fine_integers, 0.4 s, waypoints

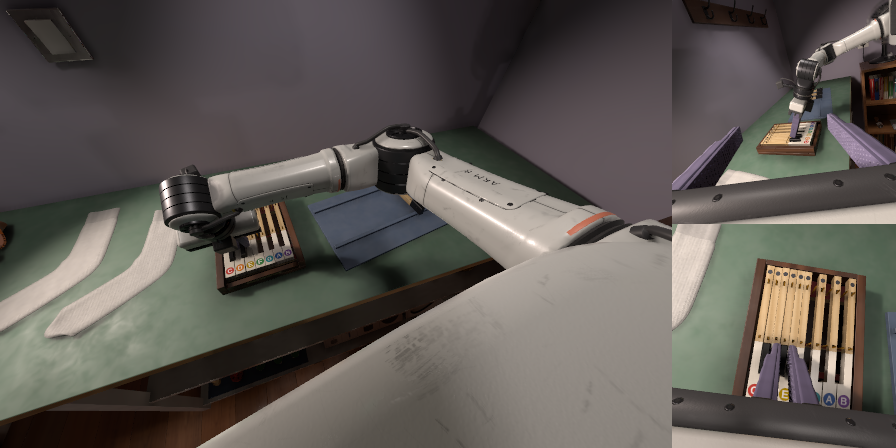R 521 28 59, 42 -5 -91, -10 -99 0, 11. L 420 336 261, 30 -95 -12, -95 -28 -13, 128. Base. Head -27 50. Camera 139 -35 501, 57 -29 -77, -45 -89 0
52072,2787,5918,30381,-1524,6765,1123,42015,33619,26091,14793,-12468,14456,12800,0,0,0,-4714,8730

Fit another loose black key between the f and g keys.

52082,2786,6496,30350,-1563,6742,2497,42008,33604,26102,14794,-12470,14456,12800,0,-1,-1,-4697,8726
